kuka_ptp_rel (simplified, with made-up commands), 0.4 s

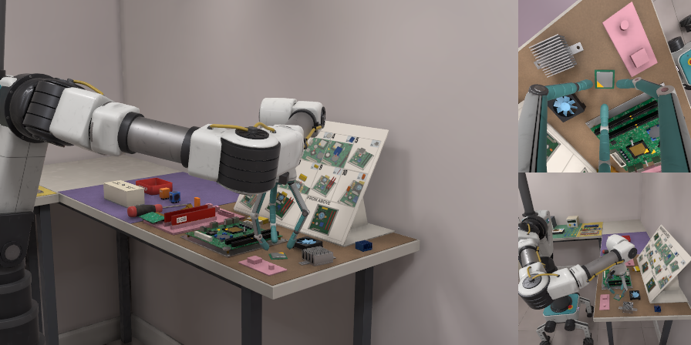R joints 71 67 -62 102 -99 96 96, 504 -336 28, 0 0 -100, -42 91 0, 47, tips 0 -30 199, 26 15 200, -26 15 200. Torso joints 268. Base. Camera -540 -1380 510, 67 71 -21, 73 -69 0

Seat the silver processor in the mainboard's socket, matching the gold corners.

PTP_REL {A1 -0.84, A2 -0.06, A3 -0.29, A4 -0.12, A5 -0.52, A6 -1.00, A7 -0.06}
GRIP(47.4)
